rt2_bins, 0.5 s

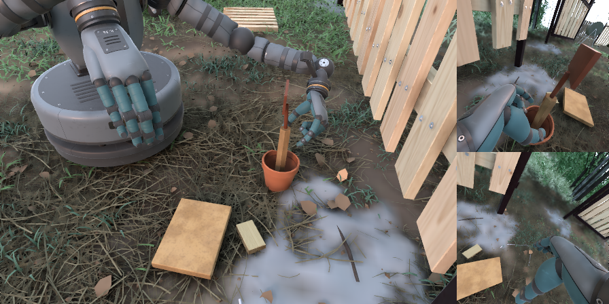R 543 -70 401, 0 0 -100, 100 0 0, 96, tips 15 -12 123, 21 106 124, 4 106 125, -13 107 122, -28 104 102. L 494 335 164, -9 -76 -64, -99 12 0, 40, tips 15 -9 124, 16 -84 125, 6 -43 74, -10 -40 66, -21 -39 60. Camera 975 -186 682, -64 42 -64, 55 84 0

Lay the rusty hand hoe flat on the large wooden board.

0 128 128 128 128 128 128 0 128 128 128 128 128 128 128 128 128 128 128 128 128 128 128 136 113 119 128 128 128 169 128 124 128 128 132 128 128 128 128 128 128 128 128 128 128
